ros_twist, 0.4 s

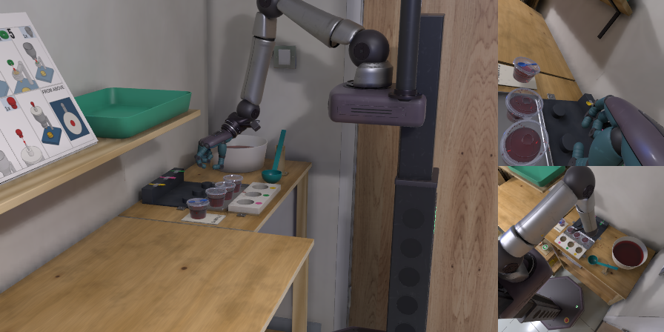R 541 55 79, 14 19 -97, 64 73 23, 13, tips 17 28 106, 17 67 107, 6 44 75, -10 40 66, -22 39 60. Base. Camera -175 1931 644, 29 -92 -26, -96 -30 0

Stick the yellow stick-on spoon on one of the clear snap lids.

twist: {linear: {x: 0.093, y: 0.087, z: -0.014}, angular: {x: -0.19, y: 0.06, z: 0.67}}
gripper: {position: 0.005}
thumb: {thumb_x: 0.001, thumb_y: 0.008, thumb_z: -0.002}
index: {index_x: 0.001, index_y: -0.004, index_z: 0.002}
middle: {middle_x: 0.000, middle_y: 0.000, middle_z: 0.000}
ring: {ring_x: 0.000, ring_y: 0.000, ring_z: 0.000}
little: {little_x: 0.001, little_y: 0.000, little_z: 0.003}
cmd_vel: {linear: {x: 0.000, y: 0.000}, angular: {z: 0.000}}
